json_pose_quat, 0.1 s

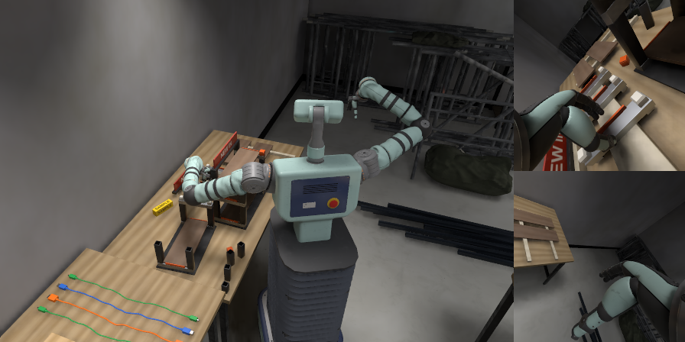R 467 -308 470, 0 0 -100, 100 0 0, 81, tips 13 -10 103, 18 89 104, 3 90 105. L 526 430 72, 1 0 -100, -88 48 0, 39, tips 12 -14 104, 17 -65 105, 3 -66 105. Base. Camera -1137 413 1336, 80 -12 -59, -15 -99 1
{"right": {"position": [0.467, -0.308, 0.470], "rotation": [0.002, -0.707, -0.708, 0.001], "gripper": 0.081, "thumb": [0.013, -0.010, 0.103], "index": [0.018, 0.089, 0.104], "middle": [0.003, 0.090, 0.105]}, "left": {"position": [0.526, 0.430, 0.072], "rotation": [0.004, -0.512, 0.859, 0.000], "gripper": 0.039, "thumb": [0.012, -0.014, 0.104], "index": [0.017, -0.065, 0.105], "middle": [0.003, -0.066, 0.105]}, "base": [0.000, 0.000, 0.000]}

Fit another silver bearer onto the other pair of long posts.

{"right": {"position": [0.468, -0.308, 0.470]}, "left": {"position": [0.526, 0.430, 0.049], "rotation": [0.005, -0.512, 0.859, 0.001], "gripper": 0.035, "thumb": [0.013, -0.019, 0.104], "index": [0.017, -0.064, 0.105], "middle": [0.003, -0.065, 0.105]}}
